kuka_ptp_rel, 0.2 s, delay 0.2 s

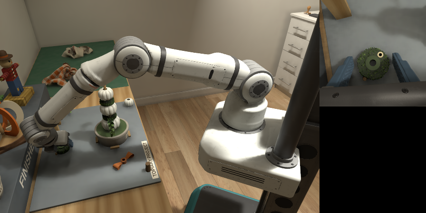R joints -35 67 62 -40 62 -61, 692 288 35, 28 -50 -82, -88 -48 0, 67. Torso joints 489. Base. Camera 41 760 668, 35 -76 -55, -91 -41 -2

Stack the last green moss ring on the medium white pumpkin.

PTP_REL {A1 0.00, A2 0.05, A3 -0.08, A4 0.02, A5 0.03, A6 -0.03}
